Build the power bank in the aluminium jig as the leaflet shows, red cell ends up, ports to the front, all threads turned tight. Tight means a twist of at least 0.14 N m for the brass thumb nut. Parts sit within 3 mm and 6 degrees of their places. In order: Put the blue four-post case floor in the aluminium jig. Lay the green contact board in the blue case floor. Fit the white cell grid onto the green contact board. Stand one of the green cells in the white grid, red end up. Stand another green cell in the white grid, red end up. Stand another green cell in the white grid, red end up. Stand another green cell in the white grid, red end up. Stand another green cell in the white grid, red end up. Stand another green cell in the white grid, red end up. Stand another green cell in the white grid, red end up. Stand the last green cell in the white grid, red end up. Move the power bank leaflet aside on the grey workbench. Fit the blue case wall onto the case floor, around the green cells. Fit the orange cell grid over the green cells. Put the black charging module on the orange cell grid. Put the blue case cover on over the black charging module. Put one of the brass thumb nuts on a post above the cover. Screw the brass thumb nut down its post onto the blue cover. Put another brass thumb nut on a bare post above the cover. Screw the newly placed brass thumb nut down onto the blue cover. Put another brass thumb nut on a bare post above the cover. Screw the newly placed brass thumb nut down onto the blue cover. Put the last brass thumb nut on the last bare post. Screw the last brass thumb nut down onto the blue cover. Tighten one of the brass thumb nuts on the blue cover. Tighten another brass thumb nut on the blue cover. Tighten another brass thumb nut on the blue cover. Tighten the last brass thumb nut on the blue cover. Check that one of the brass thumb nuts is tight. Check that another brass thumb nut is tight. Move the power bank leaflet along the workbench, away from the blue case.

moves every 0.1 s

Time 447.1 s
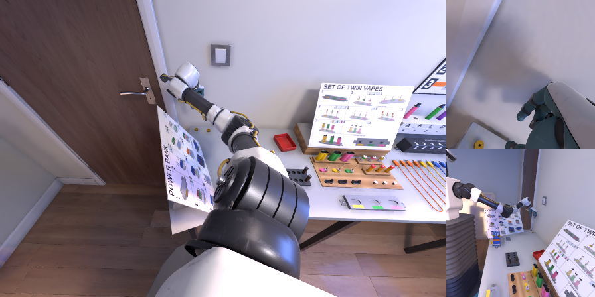C548 R464621432500600500503500600019t515523625i515570626m507544575r490540566l479539560e515590347 E431547

R500556498
R500555499
R500555498
R500546498
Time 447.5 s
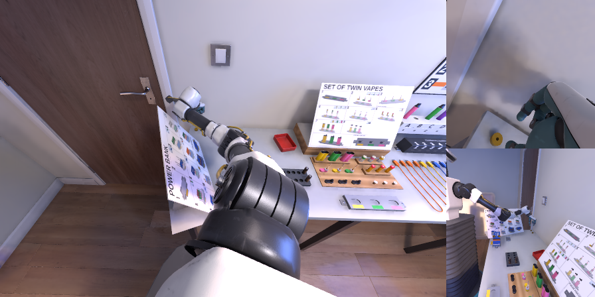C548 R464644432500600499503501600019t515523625i515570626m507544575r490540566l479539560e512599342 E431547

R501534498
R500518498
hold
hold
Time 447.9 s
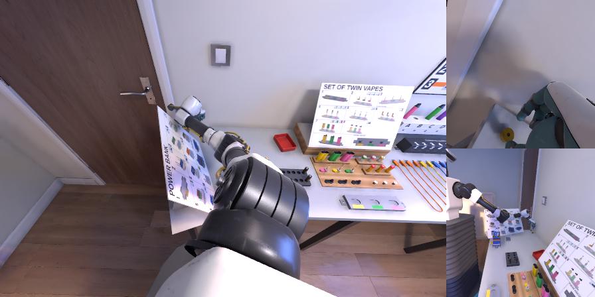C548 R464652432500600500503500600019t515523625i515570626m507544575r490540566l479539560e509602340 E431547

R501497499
hold
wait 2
R501505498
R501513497
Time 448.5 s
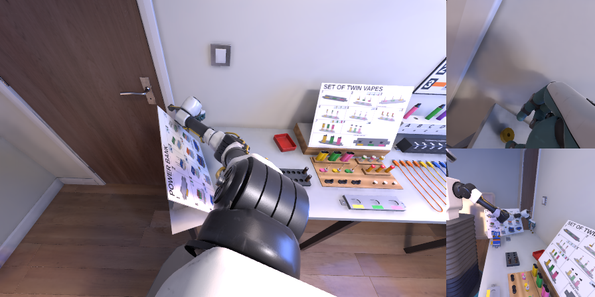C548 R464653432500600500503500600019t515523625i515570626m507544575r490540566l479539560e509603339 E431547

R500516497
R499513498
R500506498
R501501498
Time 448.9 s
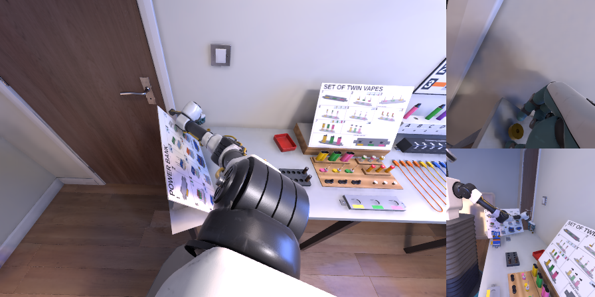C548 R464658432500600500503500600019t515523625i515570626m507544575r490540566l479539560e507604338 E431547

hold
Rt500506500i500495500m499500500
hold
Rt500506500i500495500
Rt500505500i500494500
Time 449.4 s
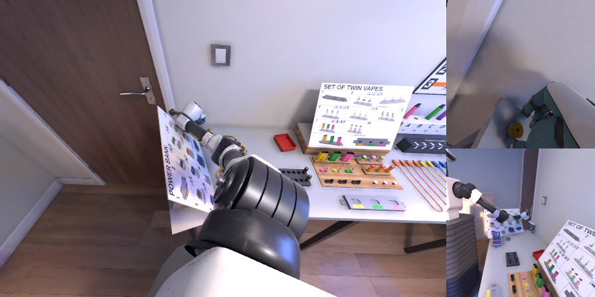C548 R464658432500600500503500600011t515529625i516565626m506544575r490540566l479539560e507604338 E431547

Rt500504500
Rt500501500i500498500
Rt500506498i501494498m500500499r500500499l500500499
Rt501511496i502488496m500500497r500500497l500500497
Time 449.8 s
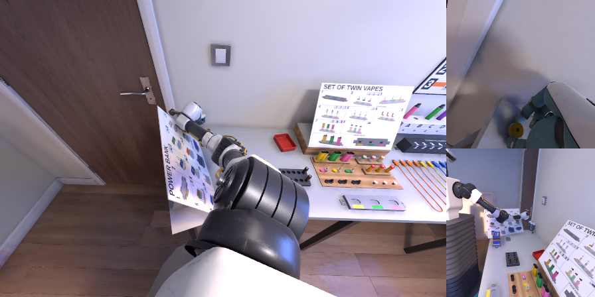C548 R464658432500600500503500600009t515530625i515564626m506544575r490540566l479539560e507604338 E431547

Rt501515495i502485495l501500497
Rm500500497r500500497
Rm500500497r500500497l501501498
Rm500500497l501500498
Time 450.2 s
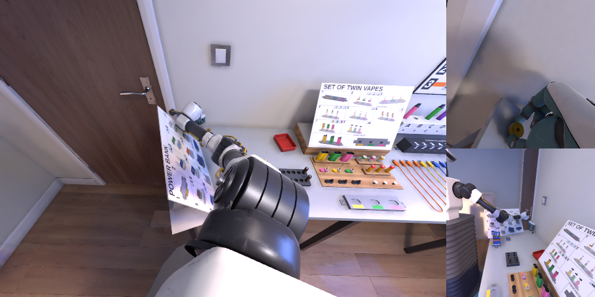C548 R464658432500600500503500600007t516531624i515562625m506544571r491540562l479539556e507604338 E431547

Rm500500497r500500497l500500498
Rm500500497r500500497l500500498
R501490498
R501475498m500500497r499501497l500501498
